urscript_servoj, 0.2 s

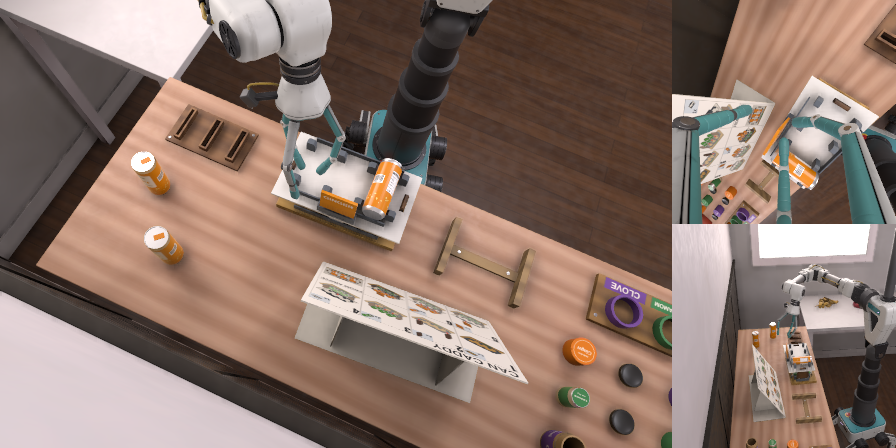R joints 103 69 -96 114 -91 76 56, 502 -246 242, 29 13 -95, -94 21 -26, 53, tips 0 -59 200, 17 10 200, -17 10 199. Torso joints 424. Base. Camera 871 -183 991, -35 1 -94, -18 98 7
servoj([1.7912, 1.2094, -1.6734, 1.9884, -1.5860, 1.3288, 0.9850])
rq_move(178)
set_thumb([0.000, -0.059, 0.200])
set_index([0.017, 0.010, 0.200])
set_middle([-0.017, 0.010, 0.199])
set_torso([0.424])
set_base([0.000, 0.000, 0.0000])

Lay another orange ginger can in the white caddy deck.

servoj([1.7794, 1.2272, -1.6714, 1.9849, -1.6380, 1.3154, 1.1745])
set_middle([-0.017, 0.010, 0.198])
